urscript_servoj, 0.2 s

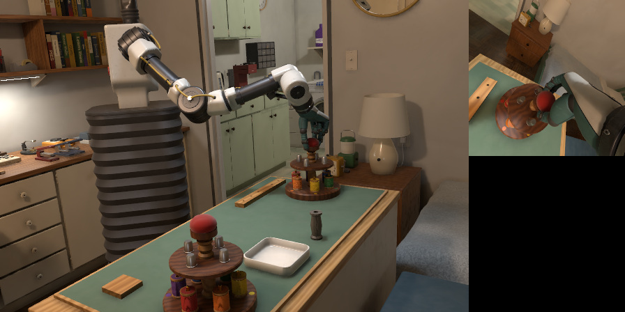R joints 35 37 71 60 -84 -48, 551 -424 172, 0 -1 -100, 77 63 -1, 42, tips 14 18 124, 24 75 125, 7 75 126, -10 40 59, -21 40 53. Torso joints 446. Base. Camera 114 -1718 479, 14 96 -24, 98 -16 -7
servoj([0.6061, 0.6491, 1.2385, 1.0513, -1.4670, -0.8374])
rq_move(145)
set_thumb([0.014, 0.018, 0.124])
set_index([0.024, 0.075, 0.125])
set_middle([0.007, 0.075, 0.126])
set_ring([-0.010, 0.040, 0.059])
set_little([-0.021, 0.040, 0.053])
set_torso([0.446])
set_base([0.000, 0.000, 0.0000])

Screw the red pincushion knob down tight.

servoj([0.4420, 0.6399, 1.4756, 0.8097, -1.3090, -0.2881])
rq_move(184)
set_thumb([0.018, 0.048, 0.116])
set_index([0.022, 0.058, 0.121])
set_middle([0.006, 0.057, 0.120])
set_ring([-0.010, 0.040, 0.057])
set_little([-0.021, 0.041, 0.052])
set_base([0.000, 0.000, -0.0006])
